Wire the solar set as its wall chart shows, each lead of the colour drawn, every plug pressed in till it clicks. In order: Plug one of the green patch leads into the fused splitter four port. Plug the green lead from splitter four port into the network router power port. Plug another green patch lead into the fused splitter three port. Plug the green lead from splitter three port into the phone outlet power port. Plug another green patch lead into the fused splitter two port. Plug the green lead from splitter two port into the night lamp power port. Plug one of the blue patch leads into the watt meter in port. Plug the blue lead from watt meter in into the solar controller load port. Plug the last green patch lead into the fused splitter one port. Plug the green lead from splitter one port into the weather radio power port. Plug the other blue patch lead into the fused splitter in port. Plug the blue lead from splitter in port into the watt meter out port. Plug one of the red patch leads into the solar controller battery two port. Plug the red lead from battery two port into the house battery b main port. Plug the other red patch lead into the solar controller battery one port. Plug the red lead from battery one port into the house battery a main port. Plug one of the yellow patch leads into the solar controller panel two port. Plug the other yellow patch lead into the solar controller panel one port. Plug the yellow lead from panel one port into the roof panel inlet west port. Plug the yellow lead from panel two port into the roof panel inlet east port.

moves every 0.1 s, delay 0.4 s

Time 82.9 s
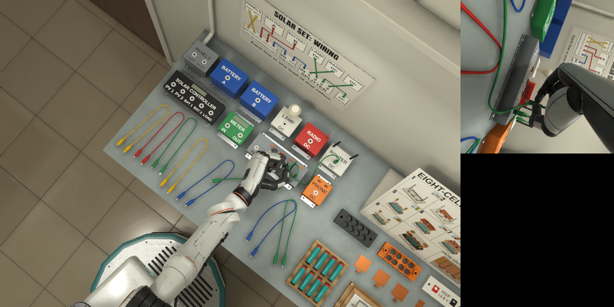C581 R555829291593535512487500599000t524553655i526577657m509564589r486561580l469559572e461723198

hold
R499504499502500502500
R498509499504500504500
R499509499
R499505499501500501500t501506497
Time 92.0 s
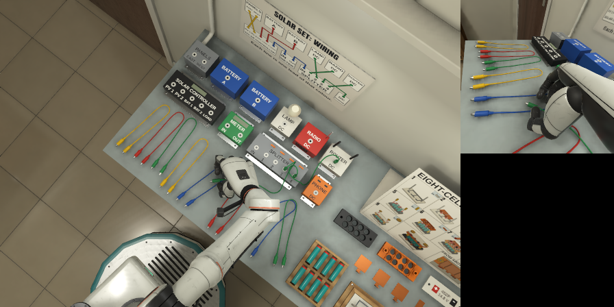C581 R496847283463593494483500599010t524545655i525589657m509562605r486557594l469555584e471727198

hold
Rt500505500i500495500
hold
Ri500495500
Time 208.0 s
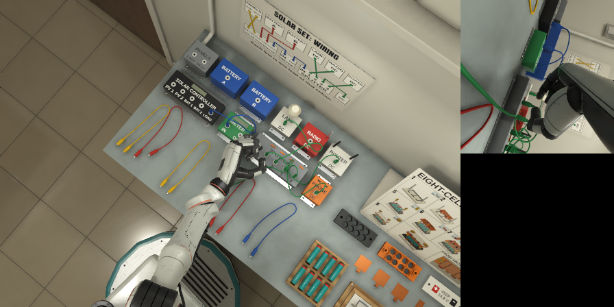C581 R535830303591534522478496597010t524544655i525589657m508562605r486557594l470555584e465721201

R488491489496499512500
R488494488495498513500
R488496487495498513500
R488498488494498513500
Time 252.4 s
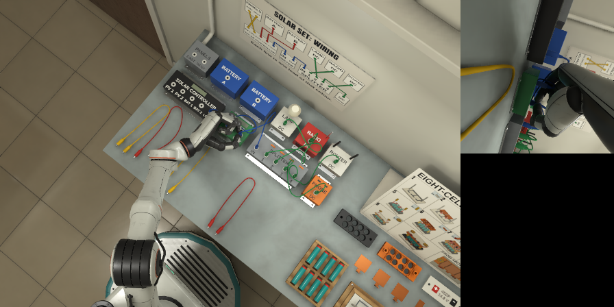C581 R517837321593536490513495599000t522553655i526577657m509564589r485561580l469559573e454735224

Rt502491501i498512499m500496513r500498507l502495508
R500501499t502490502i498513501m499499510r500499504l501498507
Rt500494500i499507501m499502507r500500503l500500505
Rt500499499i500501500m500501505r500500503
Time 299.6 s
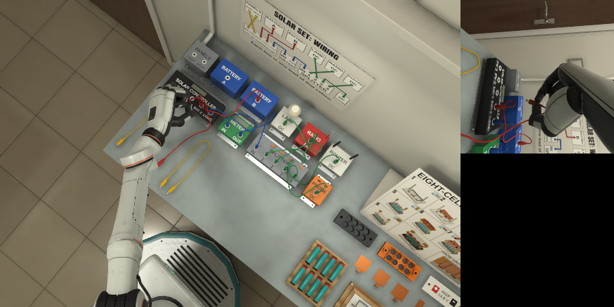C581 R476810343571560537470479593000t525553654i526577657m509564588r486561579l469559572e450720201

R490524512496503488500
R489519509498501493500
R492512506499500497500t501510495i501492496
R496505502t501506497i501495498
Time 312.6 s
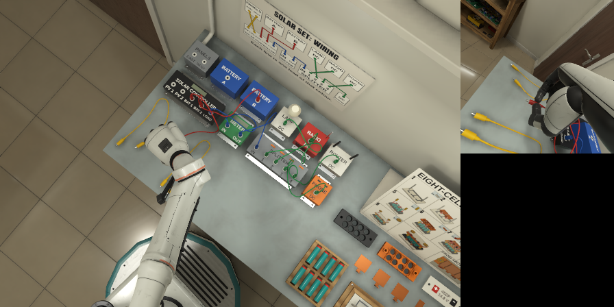C581 R456825307504599516431491571000t525553654i526578657m509563593r486560583l469558575e459716190

R523481527513508487500
R524481529512509486500
R524482531511509486500m500500498r500501498l500500499
R525483533510509485500
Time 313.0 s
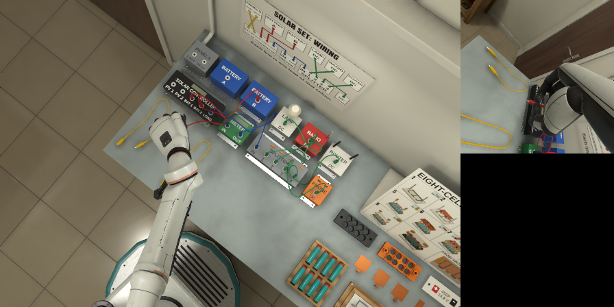C581 R466816319524591533436489576000t525553655i527578657m509563592r486560582l469558574e457714184

R525485534509510485500
R525486536508511485500
R525489537507511486500
R524493537506511486500
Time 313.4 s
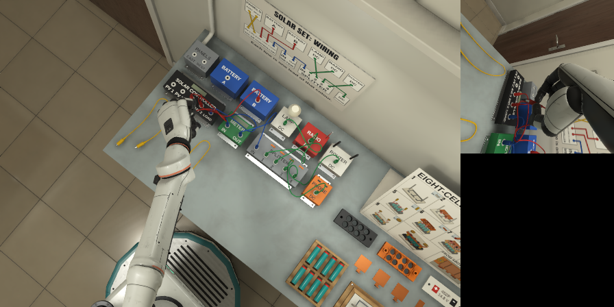C581 R477808332545579542444488582000t525553655i527578657m509564590r486561580l469559573e456715187

R524498538505511485500
R524504538504512485500
R524511537503512486500
R522516535503512486500
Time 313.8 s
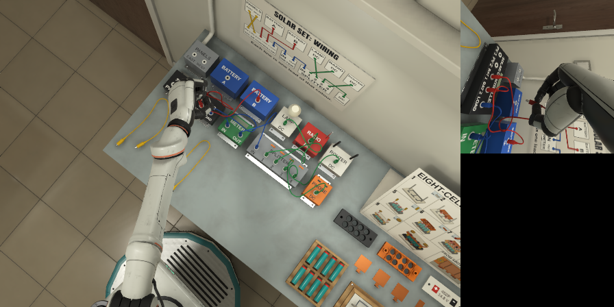C581 R490804347567563540456490589000t525553655i527578657m509564589r486561579l468559573e456719198

R516523526501510487500
R509530517499508489500
R503528508499505492500
R500523503499502495500
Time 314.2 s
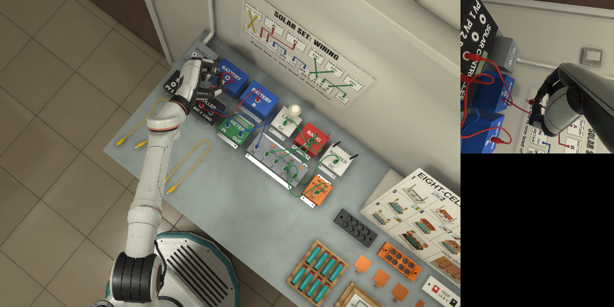C581 R502806363584547528472494596000t525553655i527578657m509564589r486561579l468559573e455729217

R500513500
Rt501508496i501492496l501501499
Rt501505497i501495497
hold
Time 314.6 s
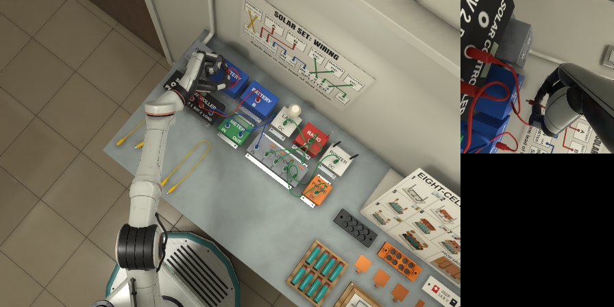C581 R506817369592536517483499598000t525553655i527578657m509564589r486561579l468559573e454743232

hold
R499504499
R498509499501500501500
R499509499
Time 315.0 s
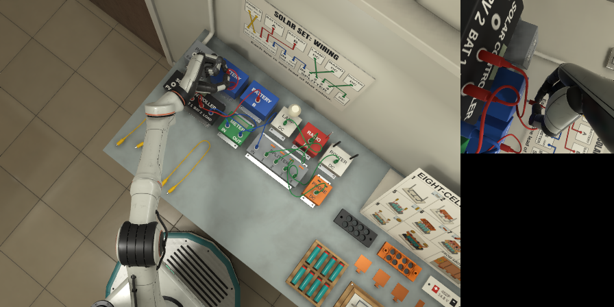C581 R506819369592535517482500598000t525553655i526578657m509564589r486561579l469560572e453745234

R500504499
R500503499
R500504499
R500503498
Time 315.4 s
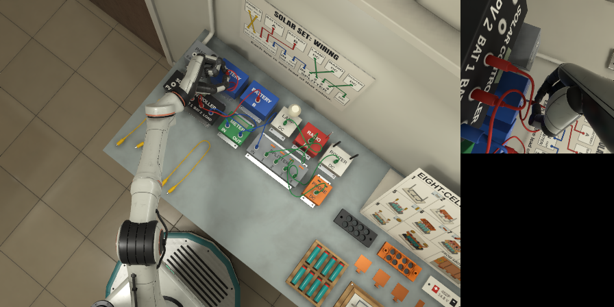C581 R505822369592536517482499598000t525553655i527577657m509564589r486561579l469560572e453746235

R500503498i500495498
Rt501506497
Rt502508497i501494497
Rt502509496i502492496
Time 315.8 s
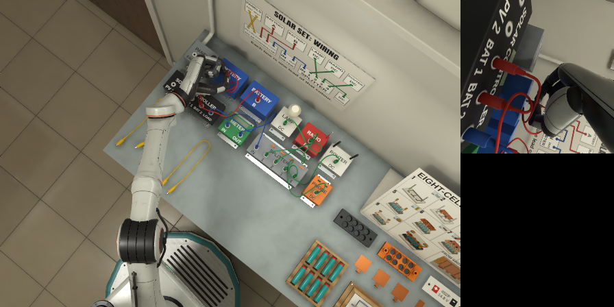C581 R506824369592535517482499598000t525553655i527577657m509564589r486561579l469560572e453747236

Rt502510495i502491495
Rt502513494i502488494m500500501l501499501
R500503498t503519490i503482489r499500501
R500504498501500501500t504522488i504480487
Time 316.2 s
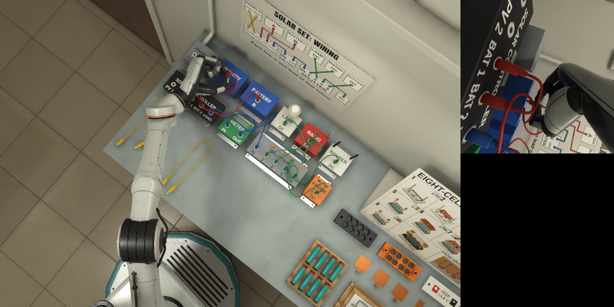C581 R506825369592535517482499598000t524553655i526578657m509564589r486561579l469560572e453747236

R500508497t504523488i504479487
R499511497m500500499r500500499
R499512497l500500499
R500514497
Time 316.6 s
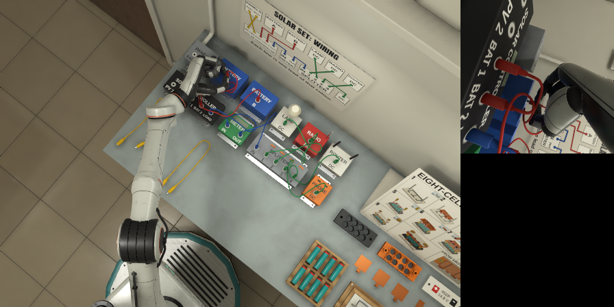C581 R506825369592535517482498598000t524553655i527578657m509564590r486561580l469559573e453747236

hold
hold
R500504499
R500500500
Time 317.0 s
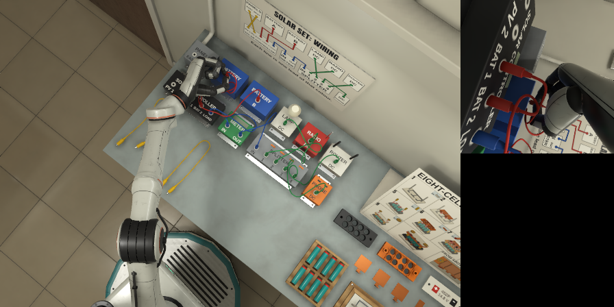C581 R505827369592536518482497598000t523554655i526578658m509564589r486561579l469559572e453747236

hold
R500500499
hold
hold
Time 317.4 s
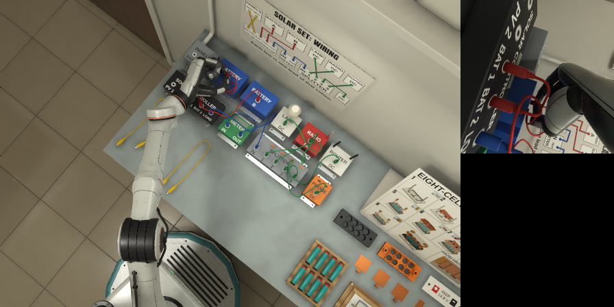C581 R505827369592536517482498598000t523554655i526578658m509564589r486561579l468559572e453748237

Rt503512494i502488493
Rt499500500i500499500
Rt500499500i500501500
Rt500498500i500502500
Rt501498500i500503500
Rt501497500i500503500
Rt501492499i499508499m500499506r500498505l501498505
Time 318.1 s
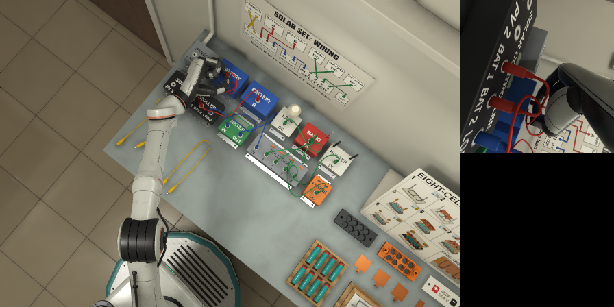C581 R505827369592536517482498598000t523554655i526578658m509564589r486561579l468559572e453748236

Ri499508499m500499508l501498504
Rt501496500m500500508r500496506l501498508
Rm500500509r500498507l501499505
Rm500499508r500499506
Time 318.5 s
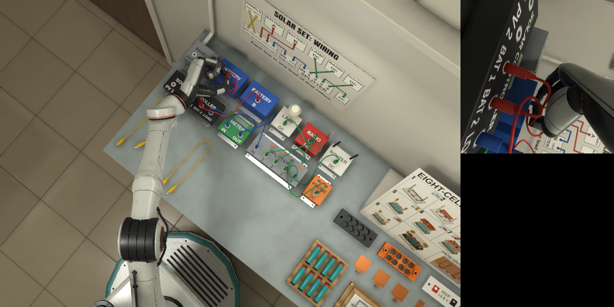C581 R505827369592536517482498598000t523551655i526581658m509564589r486561579l468559572e453748237

Rr500501505l501500502
Rr500500503l500500502
R500499499m500500501r500500503l500500503
hold
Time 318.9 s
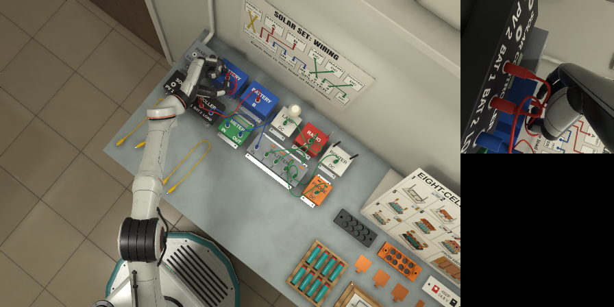C581 R505827369592536517482498598010t524544655i525589657m509563599r486557587l469556580e453748237

hold
R498496498
R496494498
R493491498
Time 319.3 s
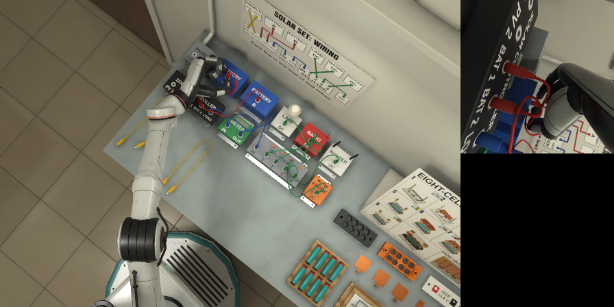C581 R505827369592536517482498598010t524544655i525589657m509561605r486557593l469556583e453748237

R490488497
R491481497501500500500
R495473497503499502500
R497465494503495505500
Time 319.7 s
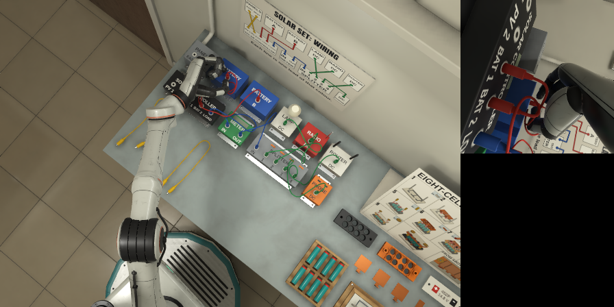C581 R505826369592536517482498598010t524544655i525589657m509561605r486557594l469556584e453747236

R496461487503491509500
R493464477501489512500
R489477466498488514500
R487488459496488514500
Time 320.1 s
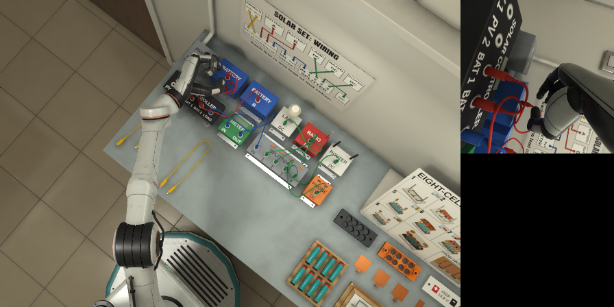C581 R501819369591537519481496598010t524544655i525589657m509561605r486557594l469556584e452743233

R487496456495489514500
R487501455494490515500
R487505455493490515500
R487507455492491515500
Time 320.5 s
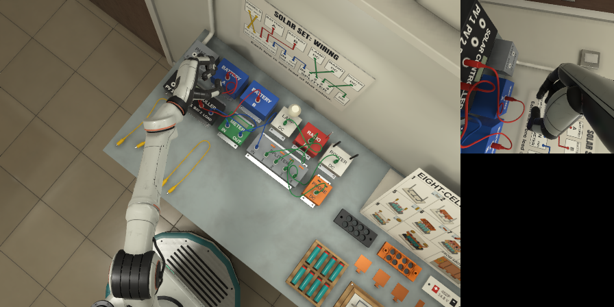C581 R497806361580549533467490594010t524544655i525589657m509561605r486557594l469556584e455728216

R488509457492492514500
R489512457491492515500
R489514456490492515500
R489514456489493516500
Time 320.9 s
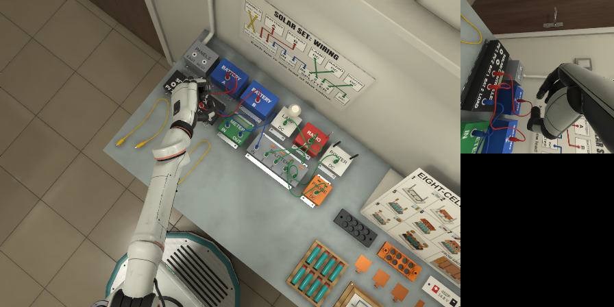C581 R490806343563566541454489588010t524544655i525589657m509561605r486557594l469556584e457718196

R488513458488494516500
R488514459487494515500
R488514461486495515500
R489514465486495515500
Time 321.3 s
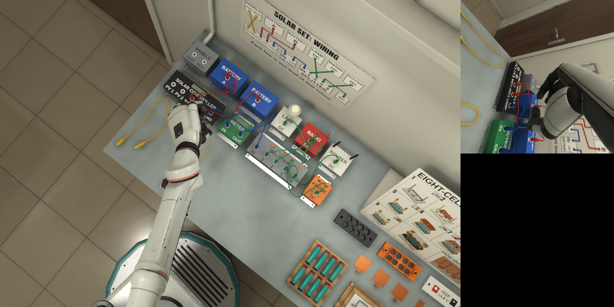C581 R483810325543581540445489583010t524544655i525589657m509561605r486557594l469556584e457714184

R489515468486495514500
R490516471485496514500
R491518473484497514500
R492519477485497514500
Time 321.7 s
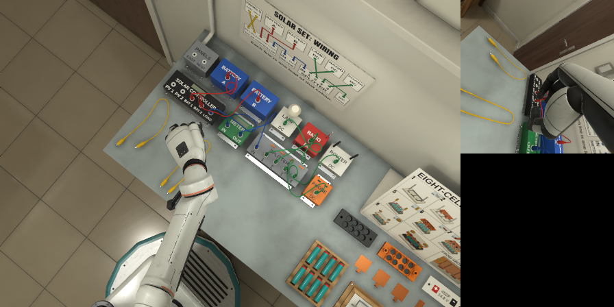C581 R476816307521594528439490579010t524544655i525589657m509561605r486557594l469556584e457713178

R494520480485497513500
R495522483484498513500
R496524487484498513500
R497525489485498512500
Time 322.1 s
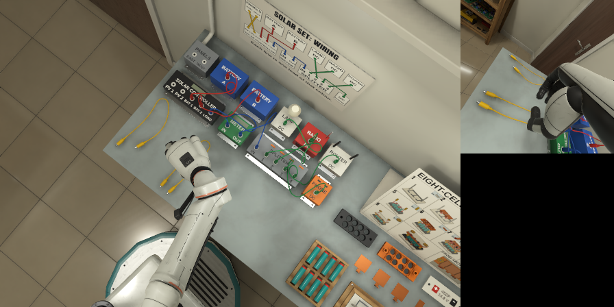C581 R470823294500600510436493576010t524544655i525589657m509561605r486557594l469556584e460714182

R498524491488499510500
R498518493492499506500
R499508495496500503500
hold
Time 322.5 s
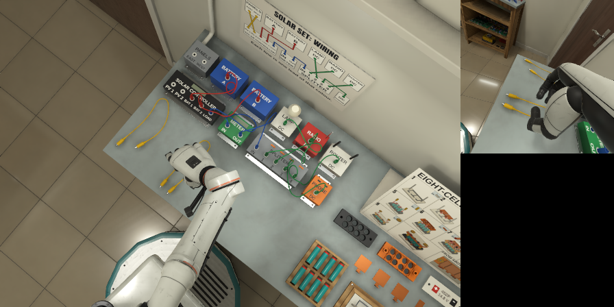C581 R467832285482598488434497575010t524544655i525589657m509561605r486557594l469556584e466718193

R500499499500500500500
hold
hold
R494500493
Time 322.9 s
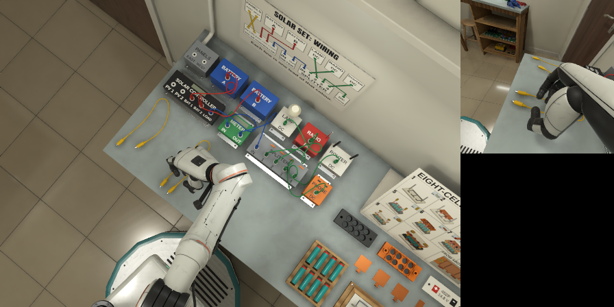C581 R466840282472593475433500574010t524544655i525589657m509561605r486557594l469556584e471722202

R488501487500499500500
R482502483
R479503481501499500500
R476504477
